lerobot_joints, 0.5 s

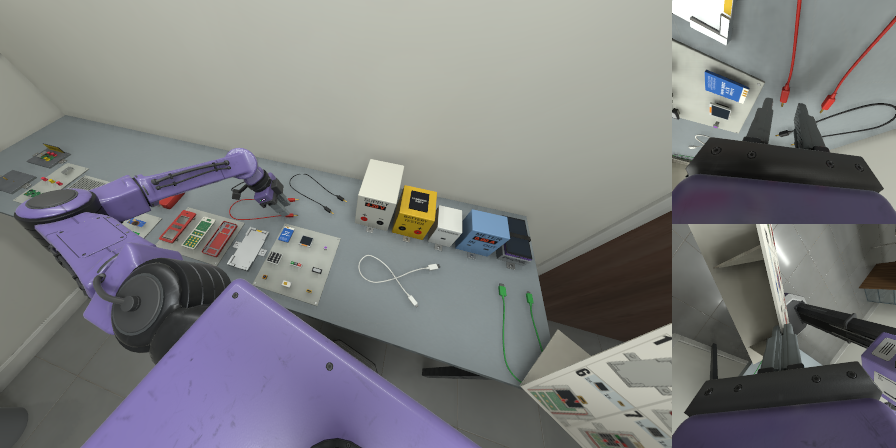R joints 153 58 5 62 7 -147 -31, 375 -595 283, -47 17 -87, -81 30 50, 2. L joints 110 99 52 108 -61 -70 -33, 417 436 50, 20 -31 -93, 83 56 0, 32. Torso joints 798. Base. Head 32 56. Camera 110 37 652, 47 30 -83, 53 -85 0
{"right_j1.pos": 152.6, "right_j2.pos": 57.6, "right_j3.pos": 4.9, "right_j4.pos": 62.5, "right_j5.pos": 6.5, "right_j6.pos": -147.2, "right_j7.pos": -31.0, "right_grip.pos": 3, "left_j1.pos": 110.1, "left_j2.pos": 99.2, "left_j3.pos": 52.2, "left_j4.pos": 108.2, "left_j5.pos": -61.5, "left_j6.pos": -70.0, "left_j7.pos": -32.8, "left_grip.pos": 34, "t1.pos": 798.4, "forward.pos": 0.0, "left.pos": 0.0, "turn_left.pos": 0.0, "pan.pos": 32.2, "tilt.pos": 56.0}

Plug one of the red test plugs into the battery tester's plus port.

{"right_j1.pos": 152.4, "right_j2.pos": 57.4, "right_j3.pos": 4.7, "right_j4.pos": 62.3, "right_j5.pos": 7.3, "right_j6.pos": -147.6, "right_j7.pos": -31.0, "right_grip.pos": 0, "left_j1.pos": 108.4, "left_j2.pos": 96.4, "left_j3.pos": 47.9, "left_j4.pos": 106.1, "left_j5.pos": -63.2, "left_j6.pos": -62.2, "left_j7.pos": -36.4, "left_grip.pos": 34, "t1.pos": 798.5, "forward.pos": 0.0, "left.pos": 0.0, "turn_left.pos": 0.0, "pan.pos": 32.1, "tilt.pos": 56.0}
